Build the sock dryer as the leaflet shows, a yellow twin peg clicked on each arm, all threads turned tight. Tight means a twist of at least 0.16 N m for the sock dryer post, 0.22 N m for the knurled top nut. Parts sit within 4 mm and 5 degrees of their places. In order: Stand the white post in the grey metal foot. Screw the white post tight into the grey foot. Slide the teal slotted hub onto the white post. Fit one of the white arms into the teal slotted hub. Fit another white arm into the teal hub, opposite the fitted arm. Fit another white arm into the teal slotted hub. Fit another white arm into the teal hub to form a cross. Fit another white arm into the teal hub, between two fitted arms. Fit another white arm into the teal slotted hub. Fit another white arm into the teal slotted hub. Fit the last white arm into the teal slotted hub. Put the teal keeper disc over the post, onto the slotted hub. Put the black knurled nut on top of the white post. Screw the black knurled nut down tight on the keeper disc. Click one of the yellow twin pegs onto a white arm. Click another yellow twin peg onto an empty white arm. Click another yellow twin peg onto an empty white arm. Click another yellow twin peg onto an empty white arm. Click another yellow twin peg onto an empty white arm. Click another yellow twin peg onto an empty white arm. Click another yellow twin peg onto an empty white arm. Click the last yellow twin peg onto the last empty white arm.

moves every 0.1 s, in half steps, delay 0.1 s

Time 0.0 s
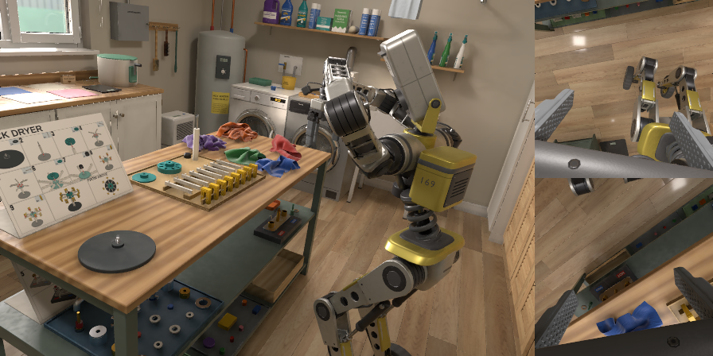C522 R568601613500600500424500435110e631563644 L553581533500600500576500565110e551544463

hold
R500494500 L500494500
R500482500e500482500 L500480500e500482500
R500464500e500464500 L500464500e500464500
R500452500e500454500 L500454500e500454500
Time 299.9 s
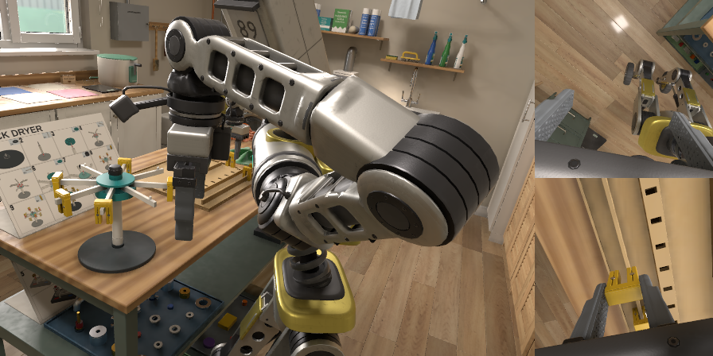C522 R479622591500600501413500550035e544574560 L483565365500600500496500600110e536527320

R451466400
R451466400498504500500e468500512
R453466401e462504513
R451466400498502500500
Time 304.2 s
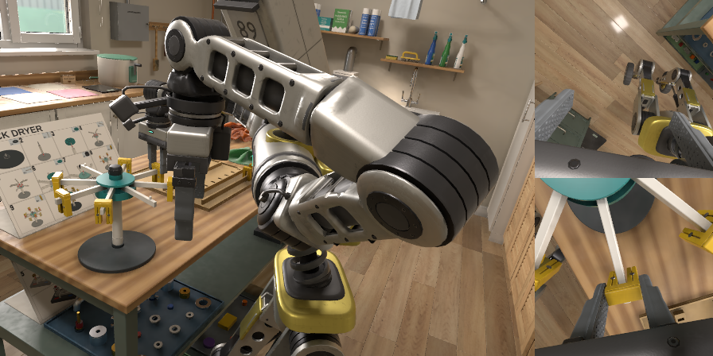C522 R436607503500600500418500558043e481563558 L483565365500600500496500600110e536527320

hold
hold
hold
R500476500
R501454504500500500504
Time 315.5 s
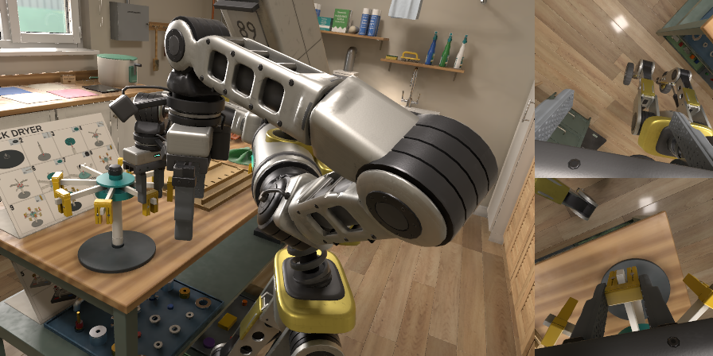C522 R443606456500600500442500419035e450561527 L482565365500600500496500600110e536527320

R502510498500500500513
hold
hold
hold
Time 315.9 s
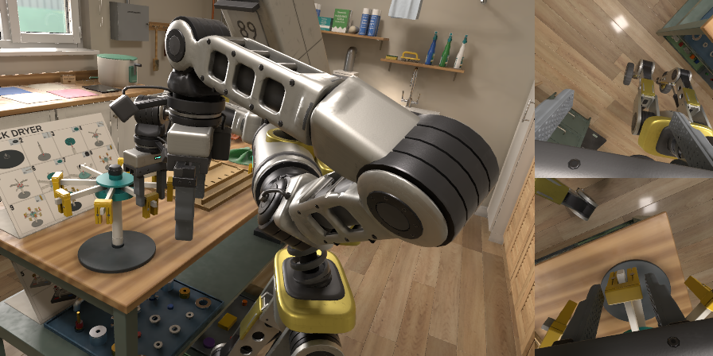C522 R443607456500600500442500419048e450561527 L483565365500600500496500600110e536527320

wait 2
R500476500
R501454506500502500504
R511454538500508502500
R522466576500518502500e547482567
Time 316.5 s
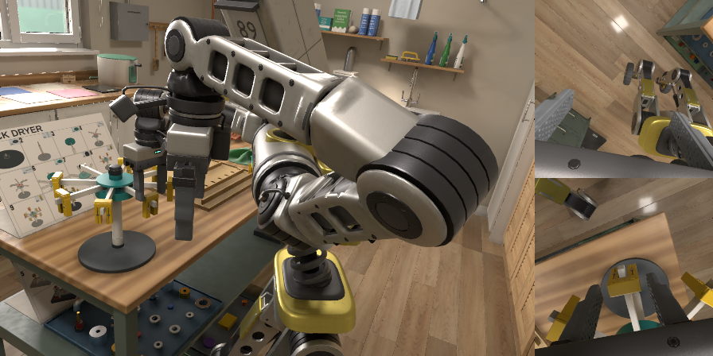C522 R444602456500600500441500419052e450559527 L482565365500600500496500600110e536527320

R531480597502522500500e565492588
R534492604502524500500e578504592
R532500605502524500500
R531502607502524500500
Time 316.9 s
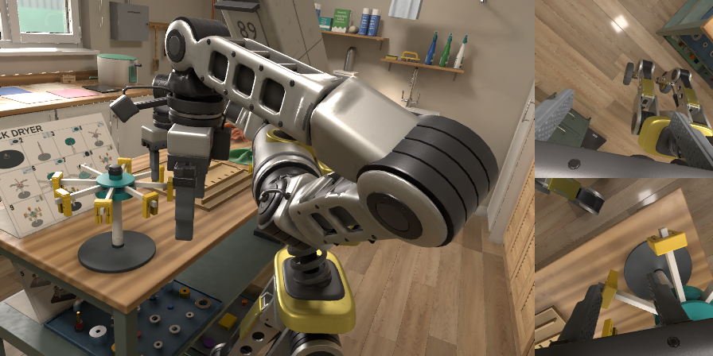C522 R450598478499600501428499430052e468558549 L482565365500600500496500600110e536527320

R531504609502522500500
R531504609502522500500
R531508607502524500500
R532510605504524501500
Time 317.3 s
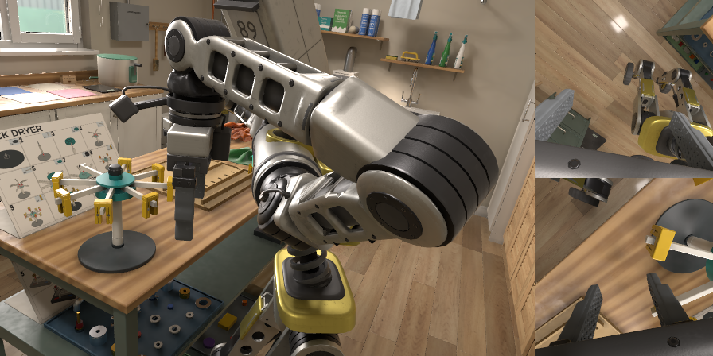C522 R457598501498600501418499443052e494563563 L483565365500600500496500600110e536527320

R534514606504522501500
R534516606502522500500
R536518604502524500500e623520499
R536522604504524501500e611520489 Le502500502
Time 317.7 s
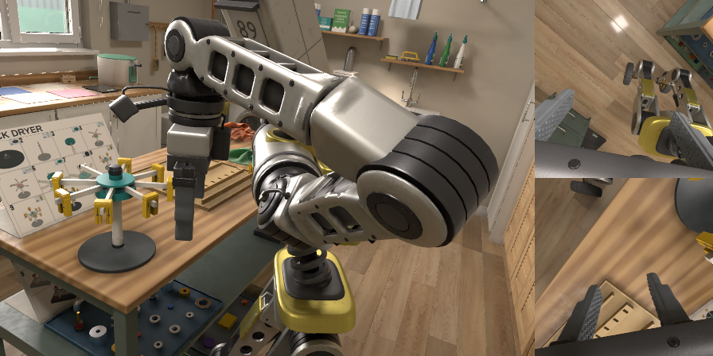C522 R463601521498600503410499456052e516567566 L483565365500600500496500600110e536527320

R536526602502524498500e603502482
R534526602502524500500e597484473
R532528603504522501500e581482473
R532530601504522501500
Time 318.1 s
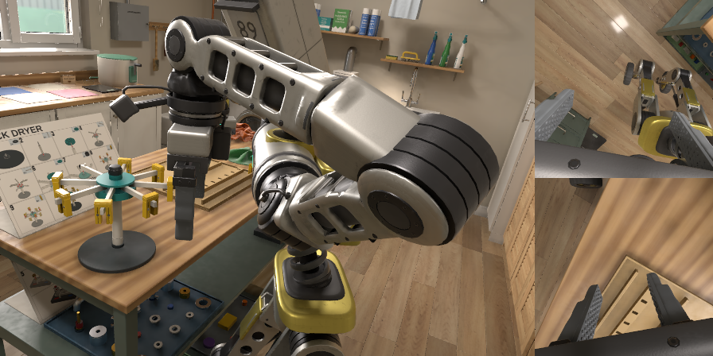C522 R472607546499600504403500476052e543566560 L483565365500600500496500600110e536527320

R532530601504524501500
R532530603502524500500
R532532603502522500500e524500487
R530532601504522501500e515506492
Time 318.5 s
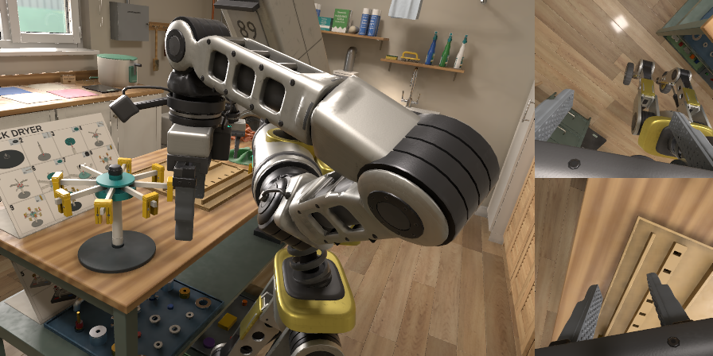C522 R480614568500600506400500493052e552565556 L483565365500600500496500600110e536527320

R530530601504524501500e506506497
R530530601502524500500e498504502
R530530601502524500500e489502507
R530530603504522501500e480504511
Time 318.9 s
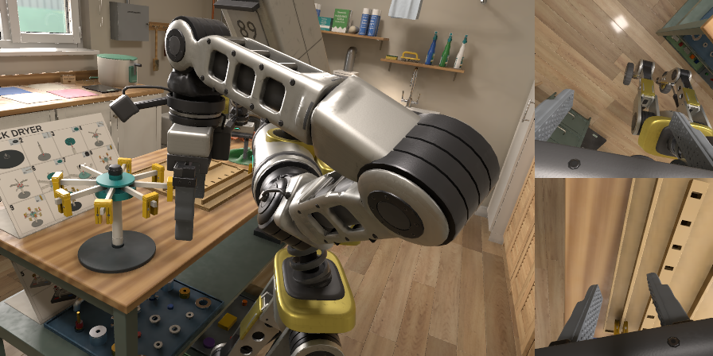C522 R487620590501600507401500510052e552566556 L483565365500600500496500600110e536527320

R530532603504522501500e474504515
R530532601502524500500e467506518
R528530601502524498500e457506522
R526530601504522499500e445510521
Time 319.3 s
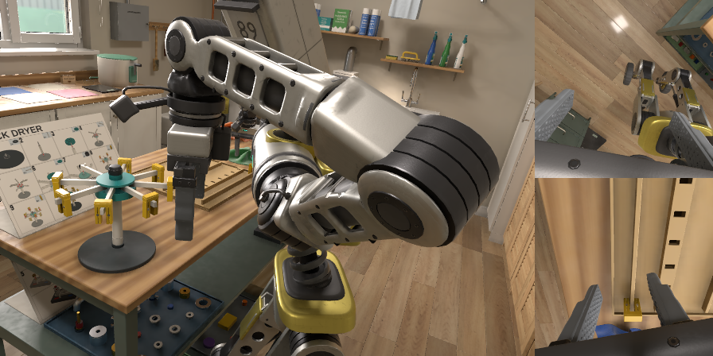C522 R494626609502600508403500525052e547567558 L483565365500600500496500600110e536527320

R525534596504522501500
R524536590502520500500
R517536569502516500500
R508532546504512501500
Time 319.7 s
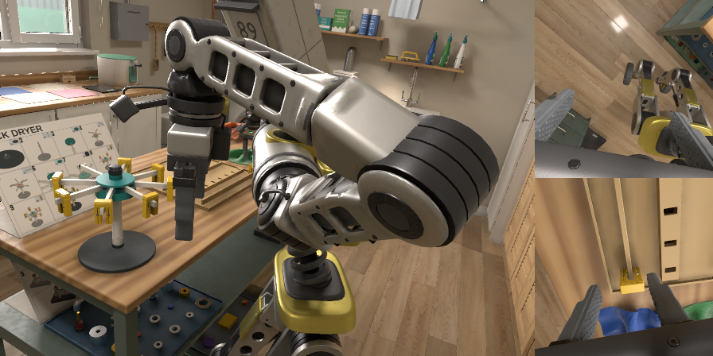C522 R501635632505600508409501542052e530570564 L483565365500600500496500600110e536527320

R503520525504508501500
hold
hold
R496500501
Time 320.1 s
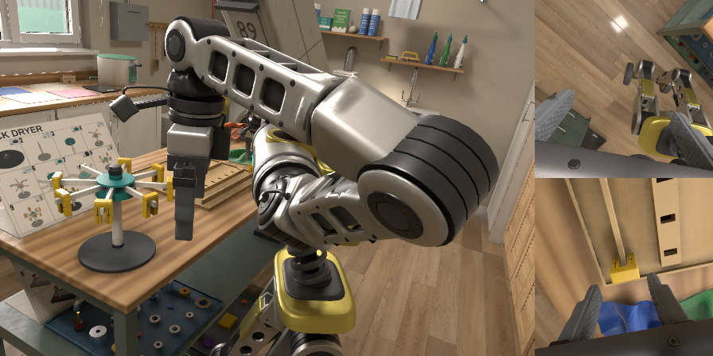C522 R503638636505599509412500547052e526571565 L483565365500600500496500600110e536527320

hold
hold
R498522500
R498544498
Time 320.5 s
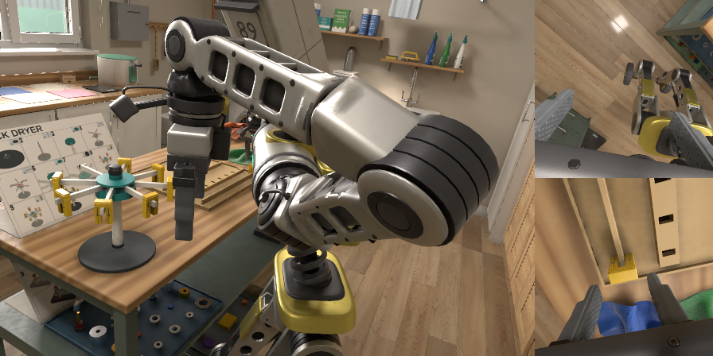C522 R502639637505599509411500546052e525571565 L483565365500600500496500600110e536527320

R500548500500498500500
R500538500
R498520502500500500500
hold
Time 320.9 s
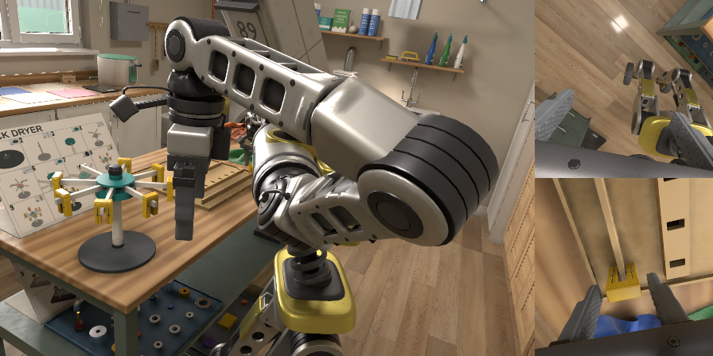C522 R502647636505599509411500546052e522573565 L483565365500600500496500600110e536527320

R500500500
hold
hold
R500500500500500500460
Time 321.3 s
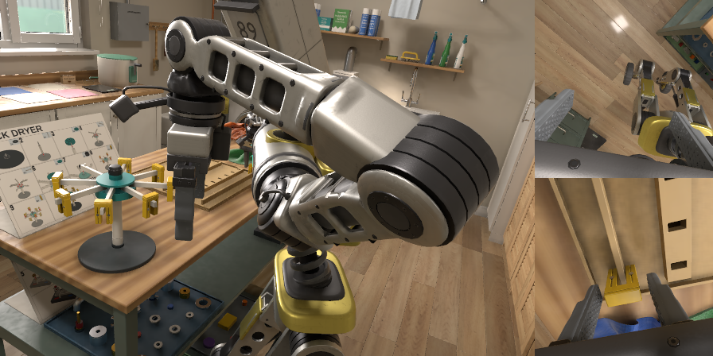C522 R502648636505599509411500546052e521573565 L483565365500600500496500600110e536527320

R500500500500500500460
R500500500500500500460
hold
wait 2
R500478500
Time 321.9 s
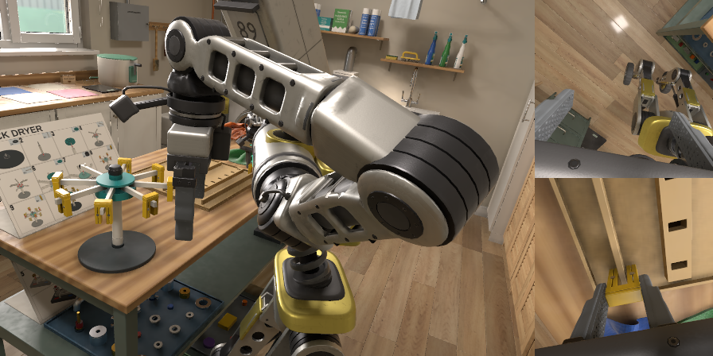C522 R502648636505599509411500546035e521573565 L483565365500600500496500600110e536527320

R498452498
R491432491500494500500e539488495
R484422482500490500500e545490494
R467428459500486500500
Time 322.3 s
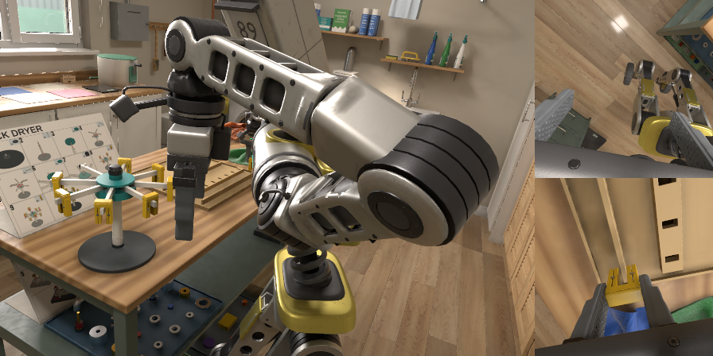C522 R500637635504599509410500543035e528570565 L483565365500600500496500600110e536527320

R450444437500480500500
R438458421500476500500
R435466416498476500500
R433470414498476500500e515498496
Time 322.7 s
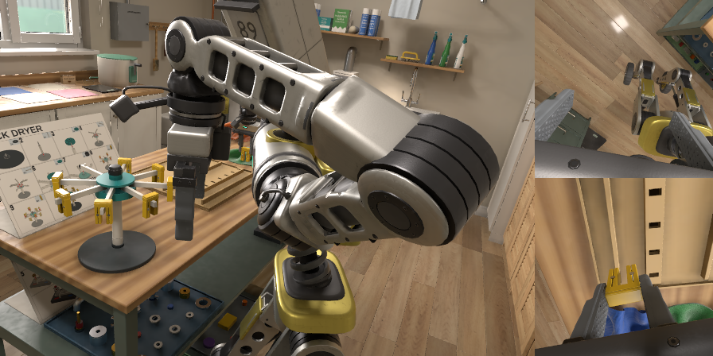C522 R491626624503599511405500532035e536568563 L483565365500600500496500600110e536527320

R431472414498476500500e505502497
R431474414498476500500e496502501
R431474414498476500500e487500504
R431472414498476500500e479500507
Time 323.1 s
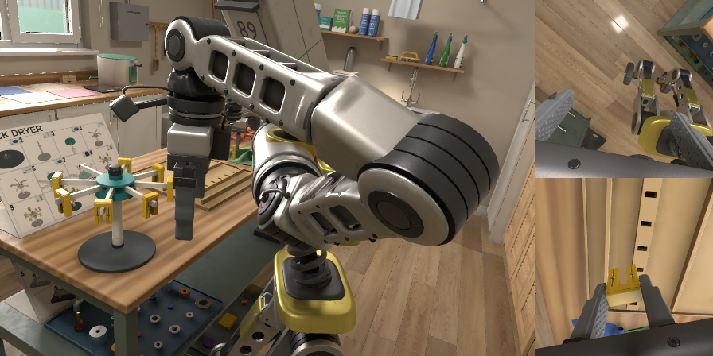C522 R477619606502599511401500514035e538568562 L483565365500600500496500600110e536527320

R431470414498476500500e471500508
R433472414498476500500
R433472416498476500500
R435472416498476500500
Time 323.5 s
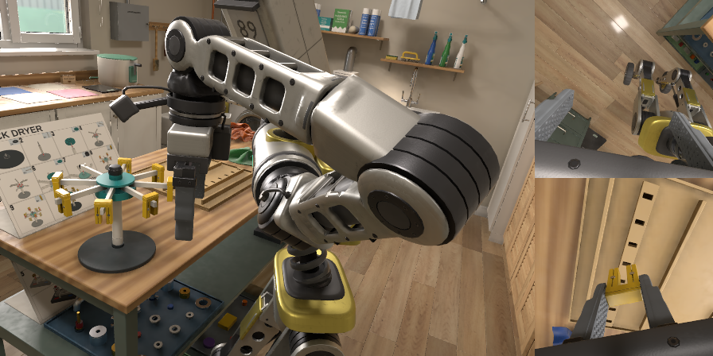C522 R462613587500599511400500497035e532567564 L483565365500600500496500600110e536527320

R433470416500476500500
R433470418500476500500
R433472418498476500500
R433472416498476502500
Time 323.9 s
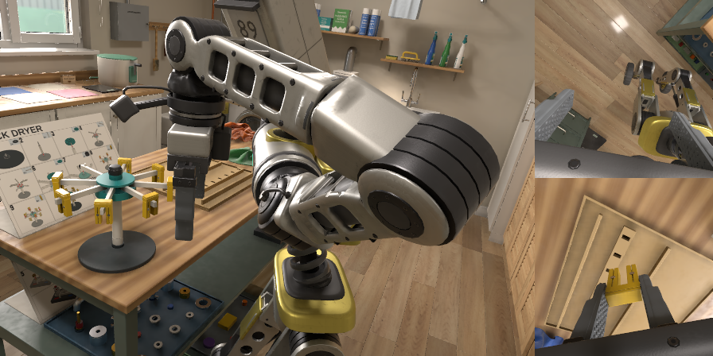C522 R446606567498599511403501476035e515566566 L483565365500600500496500600110e536527320

R433470416500476502500
R435470416500476500500
R433470416500476500500
R433472416500478500500e415486476
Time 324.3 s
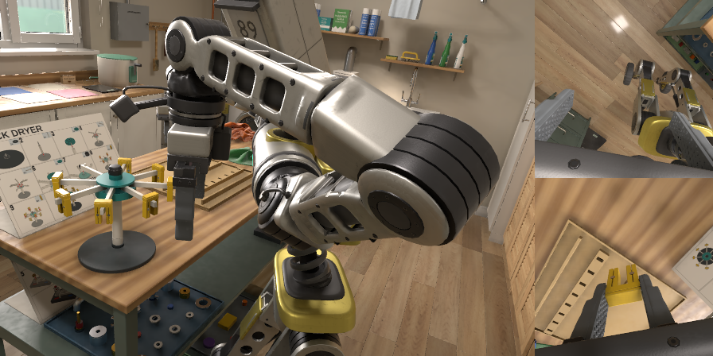C522 R433600551496599510408500461035e502566565 L483565365500600500496500600110e536527320

R433472416500478500500e413478470
R433472416500476500500
R433476416500476502500
R433478416500476502500
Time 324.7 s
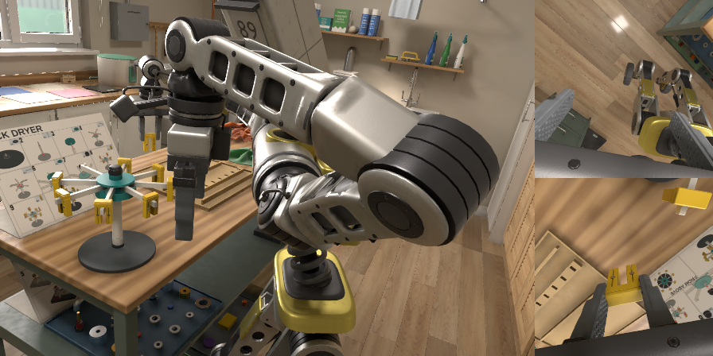C522 R419594533495599509416501446035e483562558 L483565365500600500496500600110e536527320

R433480416500476500500
R431484414500476500500e428478439
R431488414500476502500e434470434
R433494416500476502500e441472431
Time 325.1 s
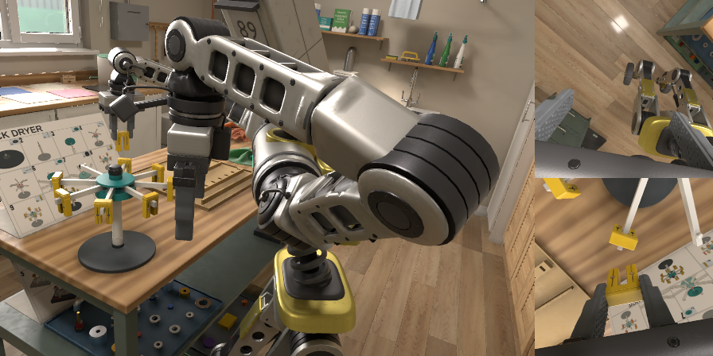C522 R402590512493599508429501430035e462556543 L482565365500600500496500600110e536527320

R435500418500478502500e443486427
R447512434500482502500
R466524457500486500500
R482520481498492500500
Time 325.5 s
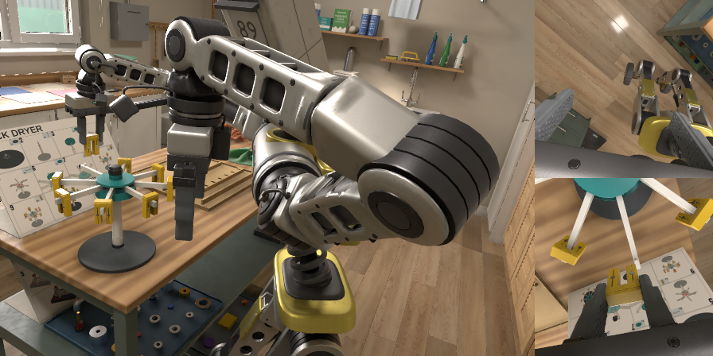C522 R389591497492599507440501420035e452555530 L482565365500600500496500600110e536527320

hold
R500502500
hold
R500502500
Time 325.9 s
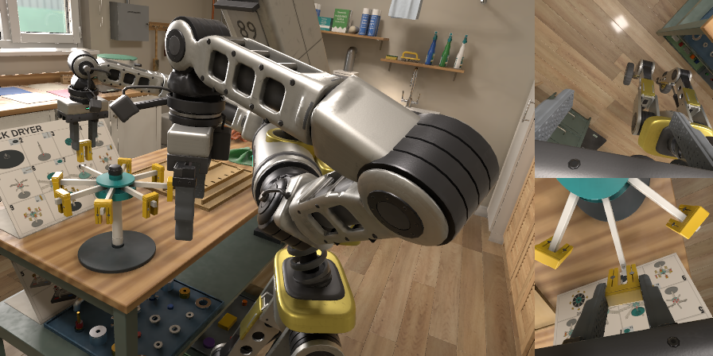C522 R388593495492599506442500419035e452556529 L483565365500600500496500600110e536527320

R500520500
R500542502
R500554502
R500554500
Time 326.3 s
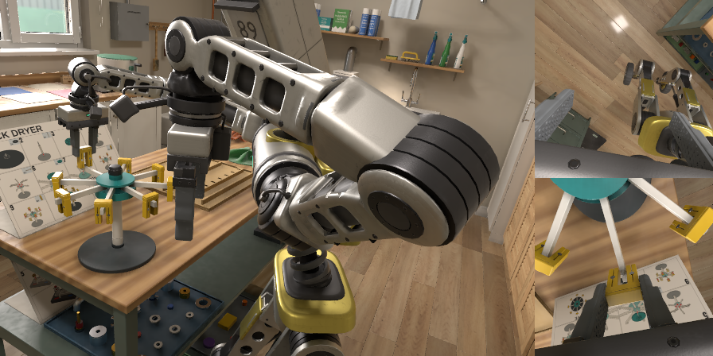C522 R388599495492600506442500419035e452558530 L483565365500600500496500600110e536527320

R500542498
R500528500
R500522500
R500522500
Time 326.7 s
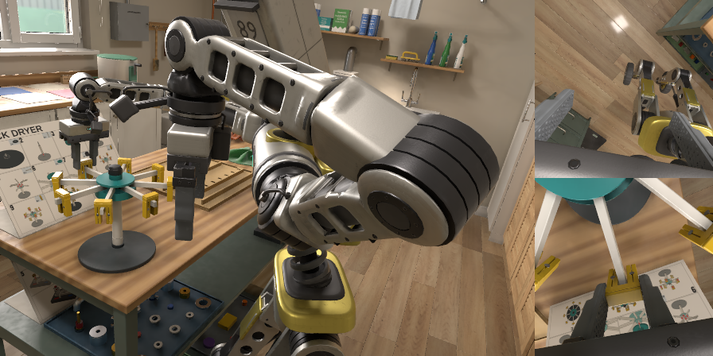C522 R388606495492599506442500419035e452562531 L483565365500600500496500600110e536527320

R502520500
hold
hold
hold
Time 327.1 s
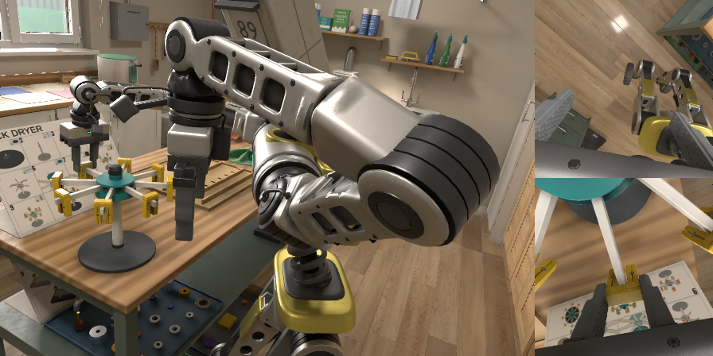C522 R388608495491599506442499419035e452563532 L483565365500600500496500600110e536527320

R500500500
R500492500
R500488500
R500486500
hold
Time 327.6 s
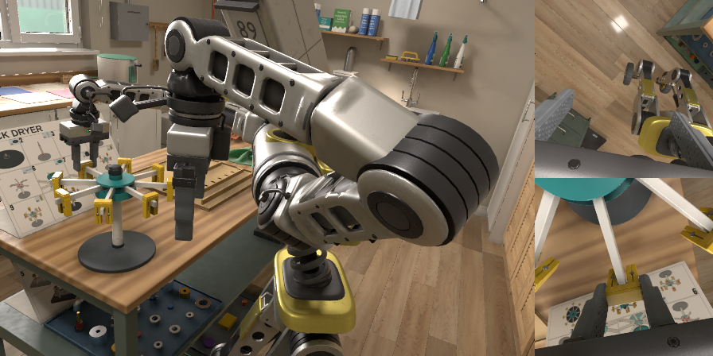C522 R388607495492600506442500419035e452562531 L483565365500600500496500600110e536527320

hold
hold
R498502502
R498508502502500502513
hold
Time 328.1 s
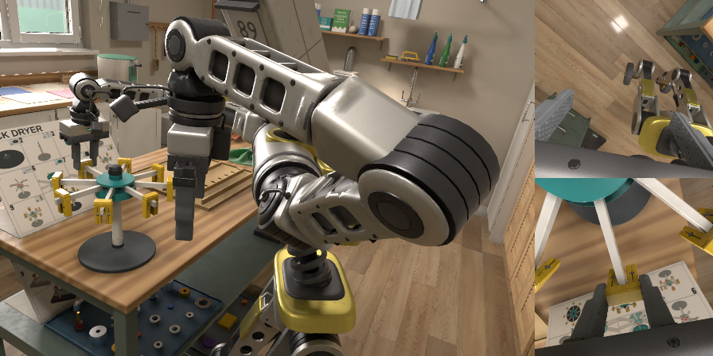C522 R388607495492599506442500419037e452562531 L483565365500600500496500600110e536527320

R500504502500500500500
hold
R500500500
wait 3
R500472500
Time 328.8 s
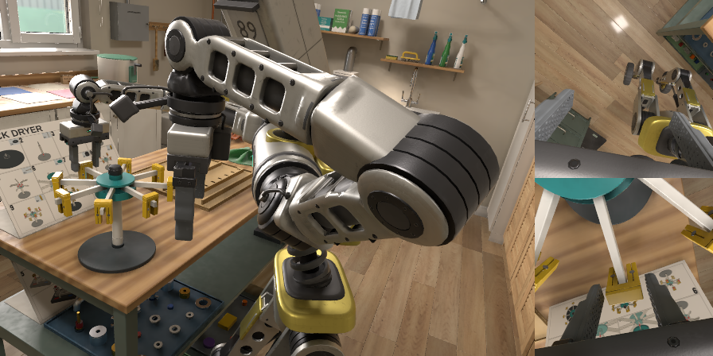C522 R388607495492599506442500419048e452562531 L483565365500600500496500600110e536527320

R502440502500500500532
R511422520
R524422542
R537440568
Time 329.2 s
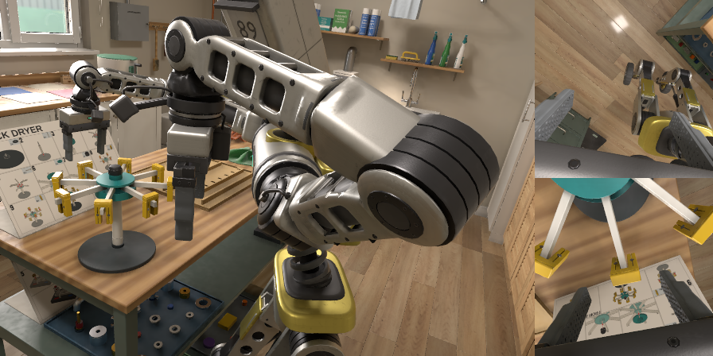C522 R390595498491599506442500419080e454556533 L483565365500600500496500600110e536527320

R547464583
R552484594
R552492594
R552494594
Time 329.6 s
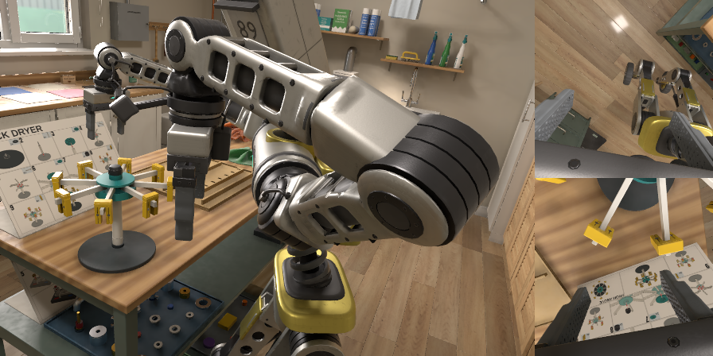C522 R400587516491599506442500419080e466556547 L483565365500600500496500600110e536527320

R550494590
R541496570
R528498548
R513500524
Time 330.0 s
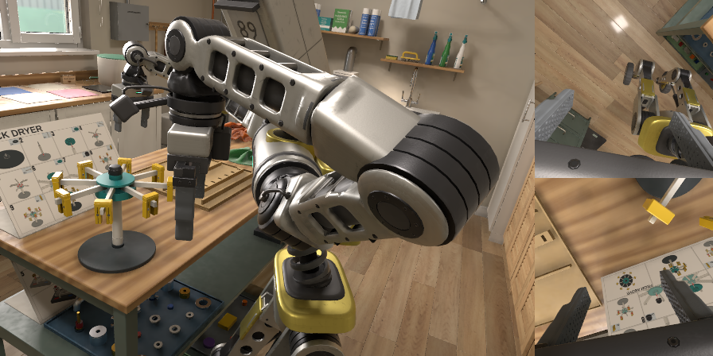C522 R409586532491599506442500419080e476558554 L483565365500600500496500600110e536527320

R503500508
hold
hold
hold
